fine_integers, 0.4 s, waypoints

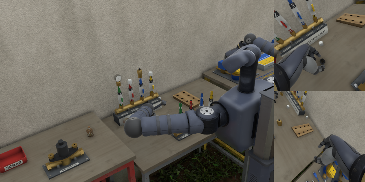R 502 -390 254, 0 1 -100, 87 49 0, 23, tips 15 21 124, 15 73 126, 6 43 74, -10 40 66, -22 39 59. L 523 210 51, -8 -30 -95, -97 25 0, 20, tips 15 -22 124, 15 -71 125, 6 -43 74, -10 -40 66, -22 -39 59. Base. Camera -756 1034 1173, 75 -42 -50, -53 -85 -8
50247,-38967,25403,-15810,-27126,-92,2259,1489,2068,12431,1524,7317,12558,619,4337,7416,-1018,4038,6580,-2153,3926,5944,52342,20999,5147,17663,-22780,2790,2008,1471,-2219,12437,1545,-7148,12547,581,-4305,7424,-974,-4005,6608,-2151,-3943,5920,0,0,0

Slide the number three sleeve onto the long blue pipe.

50237,-39003,25426,-15811,-27129,-96,2250,1504,2073,12432,1515,7323,12555,615,4382,7359,-1023,4028,6575,-2125,3938,5945,53088,20587,3374,17670,-22794,2777,2026,1491,-2232,12439,1530,-7135,12542,570,-4314,7443,-979,-4003,6618,-2129,-3941,5860,7,0,4
